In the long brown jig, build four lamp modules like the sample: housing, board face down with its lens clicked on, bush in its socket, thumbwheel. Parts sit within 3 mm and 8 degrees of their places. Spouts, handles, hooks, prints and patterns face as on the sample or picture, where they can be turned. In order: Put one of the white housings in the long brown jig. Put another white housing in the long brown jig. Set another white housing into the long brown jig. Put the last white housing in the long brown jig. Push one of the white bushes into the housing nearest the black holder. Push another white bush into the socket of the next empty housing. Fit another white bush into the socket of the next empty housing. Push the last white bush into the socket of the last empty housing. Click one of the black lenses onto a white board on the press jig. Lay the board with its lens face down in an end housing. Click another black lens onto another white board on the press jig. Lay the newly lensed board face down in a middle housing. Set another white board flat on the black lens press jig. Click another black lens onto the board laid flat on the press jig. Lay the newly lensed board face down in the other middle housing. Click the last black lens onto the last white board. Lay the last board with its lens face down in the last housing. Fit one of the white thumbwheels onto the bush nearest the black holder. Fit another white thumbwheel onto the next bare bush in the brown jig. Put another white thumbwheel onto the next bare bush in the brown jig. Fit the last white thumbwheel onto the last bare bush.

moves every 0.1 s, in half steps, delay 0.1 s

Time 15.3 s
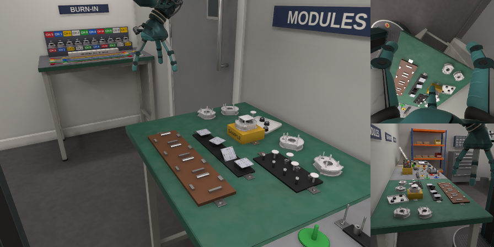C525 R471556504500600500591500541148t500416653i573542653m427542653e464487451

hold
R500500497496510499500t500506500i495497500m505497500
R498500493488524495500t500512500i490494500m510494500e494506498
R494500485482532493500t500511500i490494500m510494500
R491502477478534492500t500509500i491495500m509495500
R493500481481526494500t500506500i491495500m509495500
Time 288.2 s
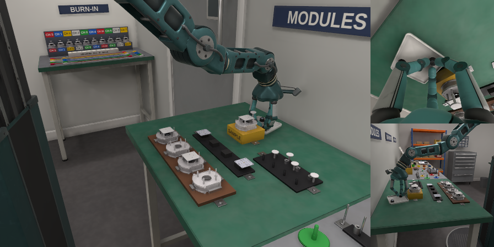C525 R566601466500600499432500427014t500485653i513508652m487508653e503525415

hold
R499500502
hold
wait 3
R499494497t500496500i503502500m497502500
R500488496
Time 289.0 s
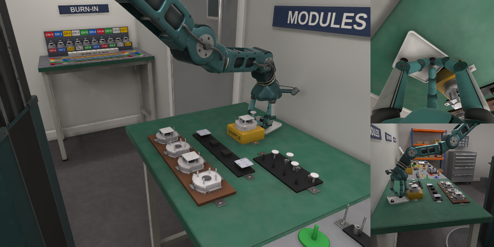C525 R565601467500600499432500427014t500485653i513508653m487508653e503524416

R503486495
R503486495
hold
R500498500
hold
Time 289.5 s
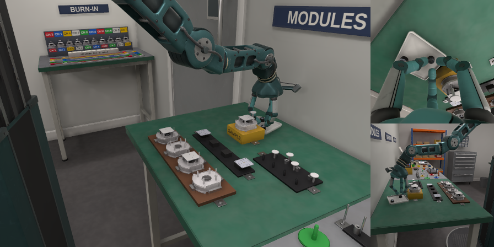C525 R566598466500600499432500427021t500481653i516509653m484509653e502526414

hold
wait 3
R500504500
R501510503
R501516503
R499518502
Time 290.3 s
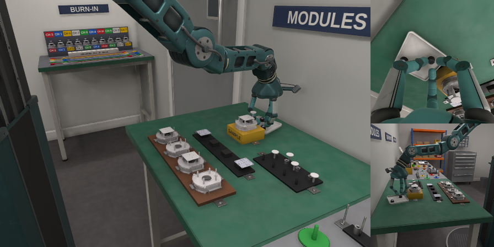C525 R566598466500600499432500427021t500481653i516509653m484509653e502525415

R499516502502500501500
R499510502
hold
hold
R500500500
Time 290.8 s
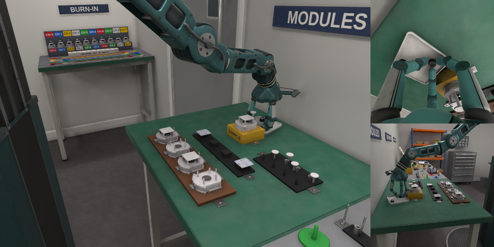C525 R565602467500600500432500427021t500481653i516509653m484509653e504524416

hold
Rt500503500i497499500m503498500
Rt500506500i496497500m505497500
hold
Rt500506500i495497500m505497500
Rt500503498i496498497m504497497
Rt500506496i492495495m509495495
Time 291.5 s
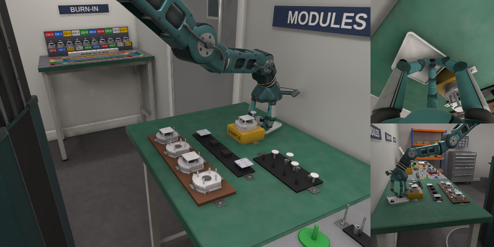C525 R566602467500600500432500427014t500485654i514508653m487508654e504524416

Rt500509494i488493492m512493492
Ri489494494
Rt500508496
Rm511494494
hold
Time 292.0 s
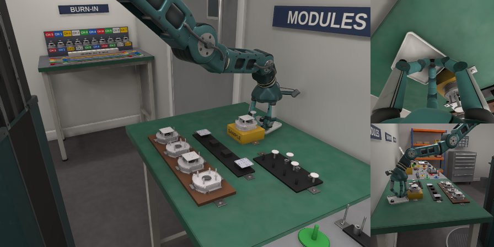C525 R565602467500600500432500427012t500486652i513507652m488507652e504524416

hold
R500490500
R498476499500498500500
R492452498500496500500
R480430495500494500500
R464410492500486500500
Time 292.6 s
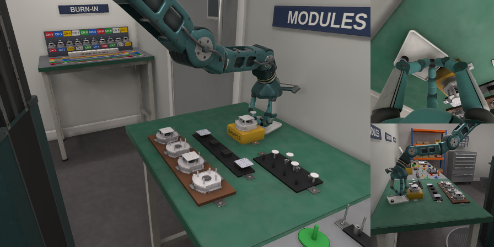C525 R565597467500600500433500426012t500486652i513507652m488507652e501527414

R447406486500474500500
R427422481500458500500
R409450477499446502500
R395484474497434501500
R387512473497426501500
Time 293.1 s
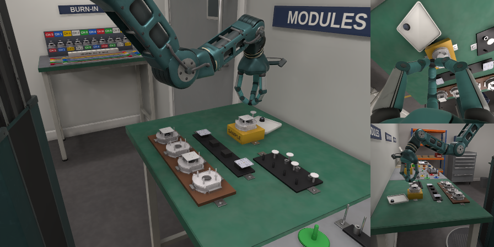C525 R549577463501600501457501410012t500486652i513507652m488507652e491537407

R386538474498424504500
R390552474498426504500
R402562478499432502500
R414564481501440503500
R440550487501458503500
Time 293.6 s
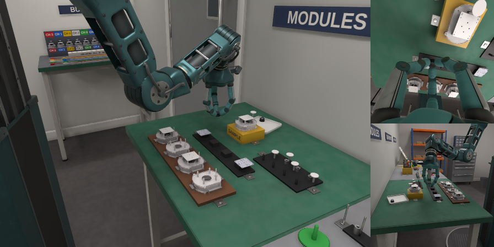C525 R521586456501600500520499402012t500486652i513507652m488507652e476546397

R467534491499476502500
R487516496499488502500
hold
R500500500
hold
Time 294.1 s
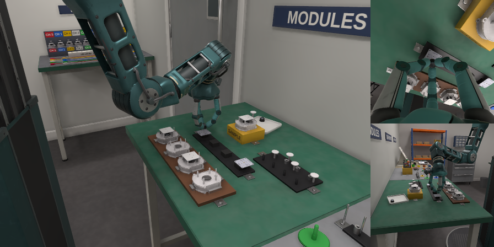C525 R512593453500600500542500409012t500486652i513507652m488507652e471548394

hold
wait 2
R500504500t500514493i482490489m518490488
R499510502t500521488i474485481m527485480
R499516502t500522487i473484480m528484479
R500518500
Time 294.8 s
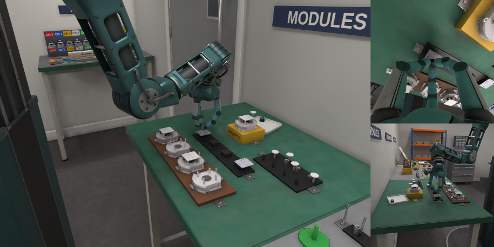C525 R512594454500600500541500409011t500486652i512507652m488507652e471548394

R500518500
R500518500
R500516500
R498518499
R500520500
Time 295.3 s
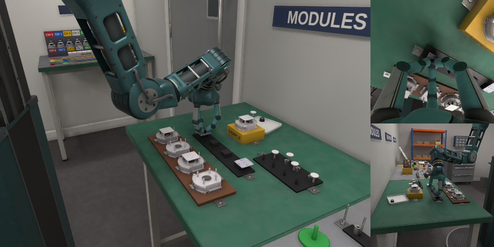C525 R512598454500600500541500409010t500487651i512507651m488507652e471548394

R500520500
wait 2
R500518500
R500516500
R500510500
R500504500
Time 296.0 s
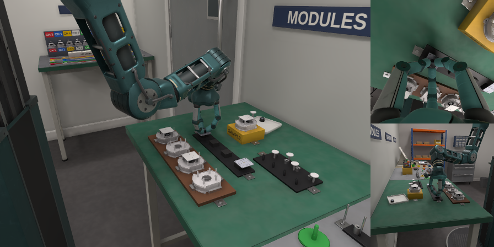C525 R512598454500600501541500409010t500487651i512507651m488507652e471548394

R500498500
R498492499500502500500
R498490499
R498490499
hold
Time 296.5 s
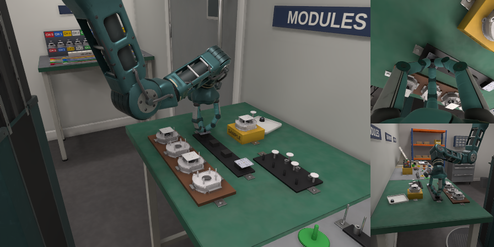C525 R512597454500600500541500409010t500487651i512507651m488507652e471549394

R502498501
hold
hold
hold
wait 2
R502500496505500503500
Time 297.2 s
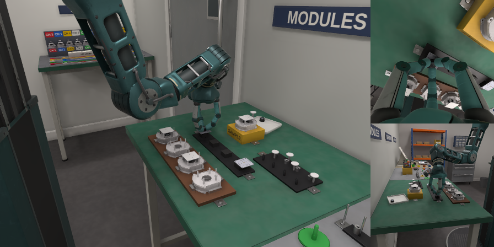C525 R512596454500600500541500409010t500487651i512507651m488507652e471549394

R503500493513498506500
R507502486526498510500
R508502479535500515500
R509504476542500518500
R509506476544498519500
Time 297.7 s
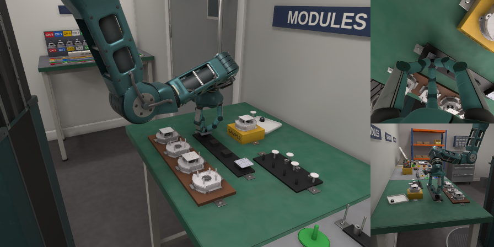C525 R513596452493598517541518411010t500487651i512507651m488507652e470550389

R509510480541498517500
R508512484534500516500
R505512489523500511500
R503512495514500507500
R501508498
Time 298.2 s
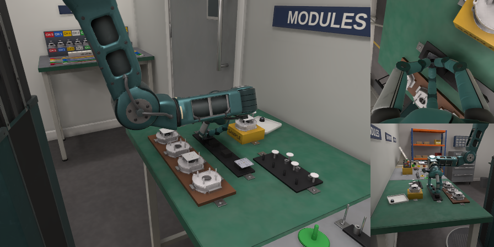C525 R515598448479585548536552423010t500487651i512507651m488507652e471550384

R500506500502500501500
hold
hold
hold
Rt500511494i485491491m515491491
Rt500501500i499500500m501500500
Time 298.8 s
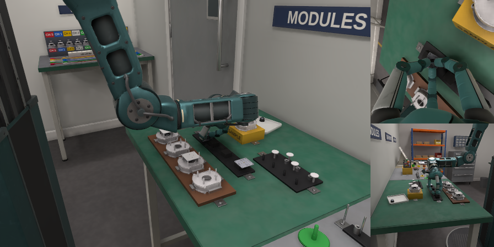C525 R515599448478583551535555424011t500486652i512507652m488507652e472550384

Rt500499500i501500500m499500500
Rt500499500i501501500m499501500
Rt500498499i501501499m499501499
Rt500498499i502501499m498501499
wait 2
Rt500499501i501501501m498501501
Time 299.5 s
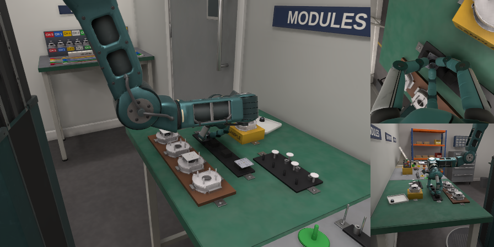C525 R515600448478583551535555424018t500483651i515509651m485509651e472550384

Rt500498501
R502494496i501501501
R503486493
R505482489
R506480487
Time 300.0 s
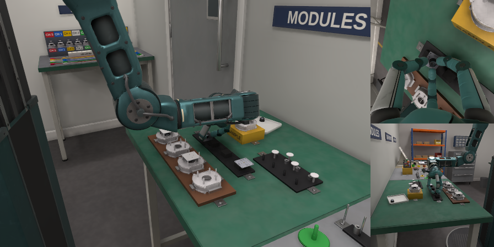C525 R515598447478583551535555424021t500481652i516509652m484509652e472550384

R505484489
hold
hold
hold
Rt500515497i508504500m492504500
Rt500522489
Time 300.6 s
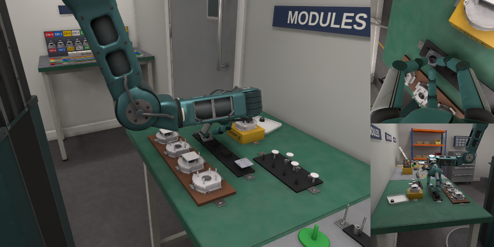C525 R516595445478583551535555424022t500481652i517510652m483510652e472550383

Rt500524484i508505500m492505500
Rt500522481i509505500m491505500
Rt500519480i508505500m491505500
Rt500515483
Rt500513480m497502500
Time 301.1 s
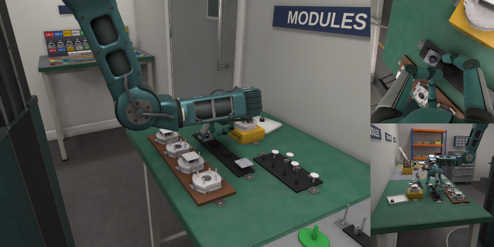C525 R516595445478583551535555424041t500518627i530517652m470517652e472550383

Rt500509487
Rt500505491
Rt500502494
hold
Rt500500496
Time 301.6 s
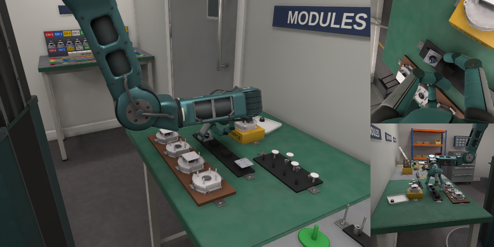C525 R516595445478583551535555424051t500529608i532518652m468518652e472550383

Rt500499500
R497498507493500497500t500499500
R493496514484500492500t500500499
R487494527472500489500
R483492536461500484500t500500498
R480492542452500479500t500500499
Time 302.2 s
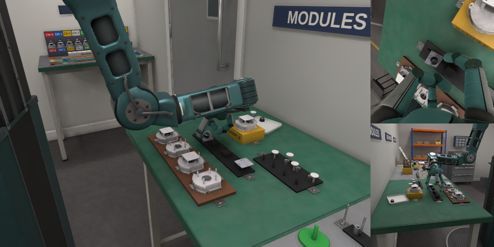C525 R515595448482590541538545419051t500529606i532518652m468518652e471550385

R483496541447502477500t500501500
R487504532440502473500t500501501
R492512521434500471500t500501502
R494518513431500467500
R496522509430500466500
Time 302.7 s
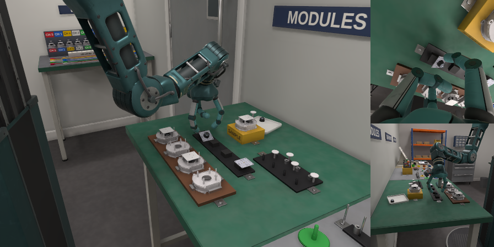C525 R511596455504600491541490409052t500530606i532518652m468518652e472548397

R497524505433500468500t500500499
R500522504442500472500t500499499
R501520503458500480500
R500518500473500487500
R499516497486500493500t500500501
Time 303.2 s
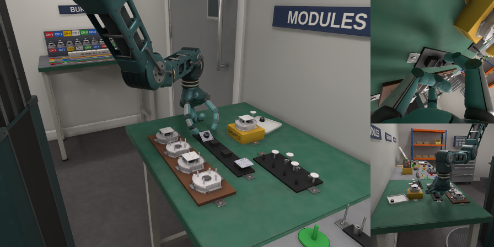C525 R511600455526578443532437429051t500529606i532518652m468518652e473539418

R501510498495500497500
R500506500
R500502500500498500500t500500498
hold
R500500500500500500500t500500499
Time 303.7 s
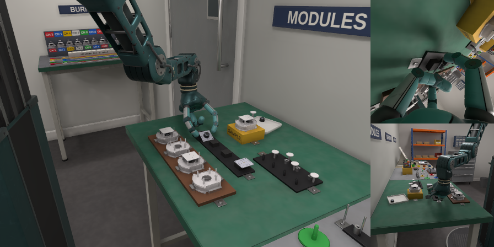C525 R511603455529571436529429435051t500529607i532518652m468518652e473537422

Rt500500501
hold
Ri498499501m502499501
Rt500500501
Rt500500499
Ri498499500m502499500
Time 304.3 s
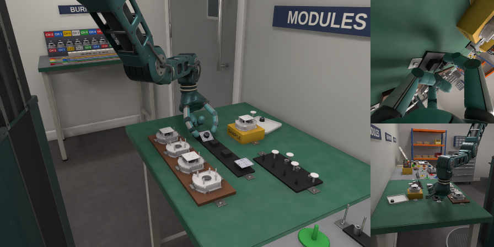C525 R511603455529571436529429436049t500529606i530517653m470518653e473537422

Ri497498500m503498500
Rt500500501
Ri497498500m503498500
Ri497498500m503498500
hold
Rt500500499i497498499m503498499
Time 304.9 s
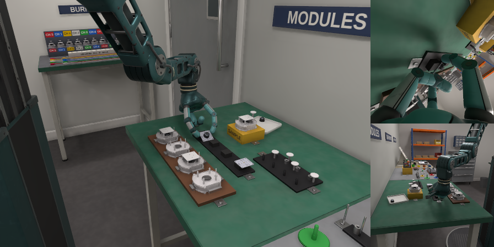C525 R511603455529571436529429436044t500529606i527516653m473516653e473537422

Ri496498499
hold
Rt500500501
hold
R500496500i496498499
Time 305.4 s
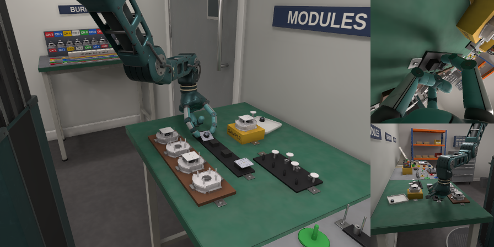C525 R511603455529571436529429436043t500529605i526515653m473515653e473537422

R500490500
R500476500504500502500
R499464502511500505500
R497456505527500513500
R495452511543500521500
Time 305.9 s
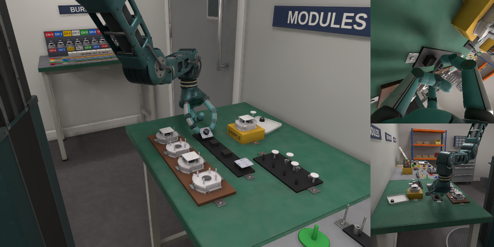C525 R511599456528573438530432433043t500529606i526515653m473515653e473538420

R495454515558500528500
R494460517569500533500
R493472519574500535500
R492484521576498536500
R492496521576498536500
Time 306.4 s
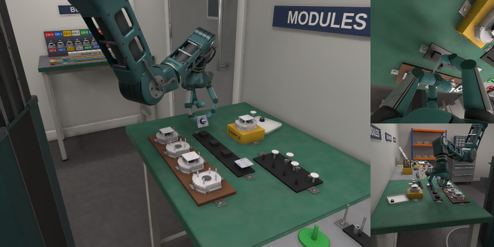C525 R509589461506599486542485410043t500529606i526515653m473515653e473546403

R492506521574500535500
R492514521572500534500
R492520521570500534500
R492522521567500532500
R495522520560502528500
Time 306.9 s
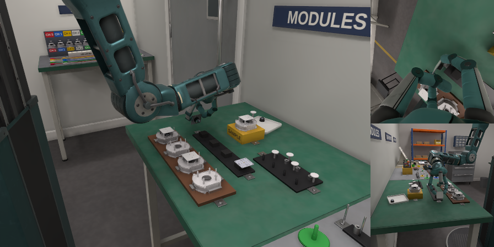C525 R506590468476583550536555425043t500529606i526515653m473516653e471549390

R498524514546502520500
R497526510532502513500
R497524505516500508500
R499518502
R500512500
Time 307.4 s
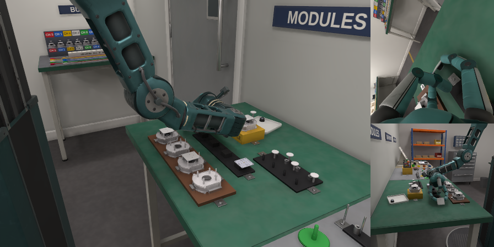C525 R505595472465555576523584451043t500529606i526515653m473516653e478547392

R498508499
hold
hold
hold
Rt500500499i502501500m498501500
Rt500501500
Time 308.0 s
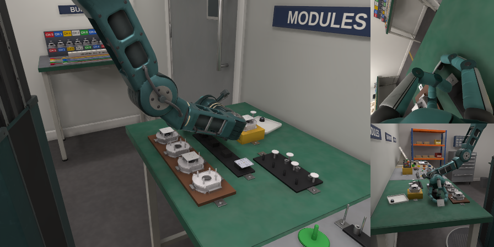C525 R505597472464555576523584451043t500529606i526515653m473516653e480546392

hold
Rt500500501i502501500m498501500
Ri502501500m498501500
Rt500499500
Ri502501499m498501499
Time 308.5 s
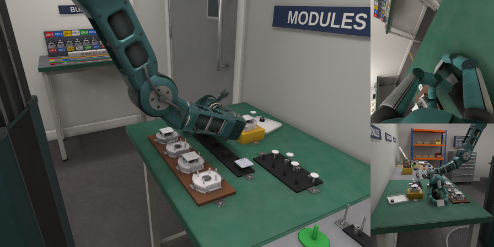C525 R504597472464555576523584451048t500529607i529517653m470517653e480546392

Rt500500499
hold
Rt500501500i503501500m497501500
Rt500500501
Ri503502500
Rt500499500
R499500502495500497500
R498498504486500493500t500500499
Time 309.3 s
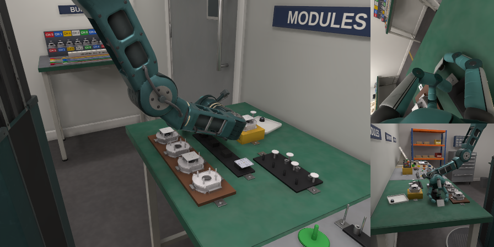C525 R504597472464555576523584451054t500529607i533519653m467519653e480546392

R496498505473500487500
R495498506458502480500t500501500
R495498511448502475500t500500501
R494498513442500472500
R494502513439500471500t500500499
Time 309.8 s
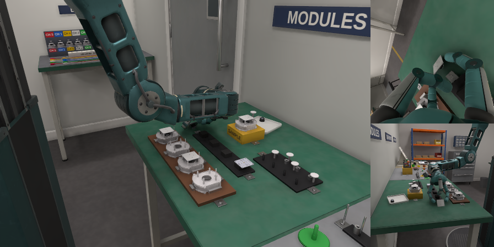C525 R504598473474579556533562429055t500530606i534519653m467519653e472549391

R497504512437502470500t500500499
R497506512434502471500
R497508512434500471500t500500501
R497510510439500471500
R497510505444500473500
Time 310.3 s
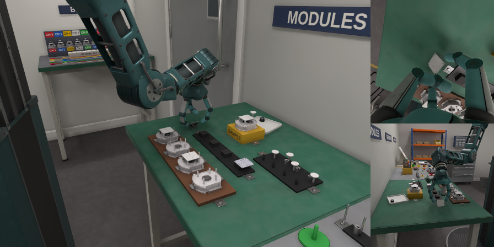C525 R503599475496600509542510410055t500530606i534519653m467519653e473545405

R498506504457502479500
R499504502471500486500t500500499
R500502500486500493500
hold
Rt500500501
